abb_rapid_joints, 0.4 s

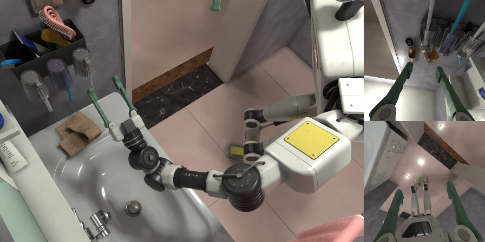R joints 169 14 -112 92 -84 51 160, 507 -136 425, -7 0 -100, 0 -100 0, 124. L joints 103 43 -111 61 68 18 -74, 809 300 375, 60 -61 51, 72 70 0, 66. Torso joints 428. Camera 623 784 1138, -7 -48 -88, -98 -12 14
T_ROB_R: MoveAbsJ [169.4,14.3,-112.0,92.3,-84.0,51.5,160.2], vmax, fine, tool0;
T_ROB_R: g_MoveTo 124.0;
T_ROB_L: MoveAbsJ [103.2,42.5,-110.6,61.4,67.7,17.9,-74.0], vmax, fine, tool0;
T_ROB_L: g_MoveTo 66.1;
Set_torso [428.1];

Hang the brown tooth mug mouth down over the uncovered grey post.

Stop;
